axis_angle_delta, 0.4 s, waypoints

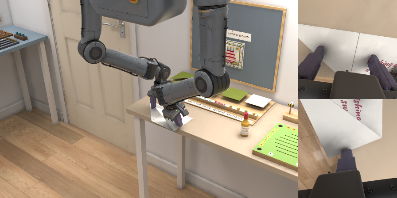R 217 -6 27, 36 -3 -93, 93 -7 36, 0. L 280 145 15, 1 3 -100, -10 -99 -3, 94. Base. Camera -962 -859 963, 66 57 -48, 64 -77 -4

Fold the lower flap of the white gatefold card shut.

right position: 2.1 -0.3 -0.2; rotation: 0.09 1.00 0.02 16.7; gripper: 4.0
left position: -0.4 0.0 -0.5; rotation: 0.95 0.23 -0.21 1.1; gripper: 9.4
base: 0.0 0.0 0.0
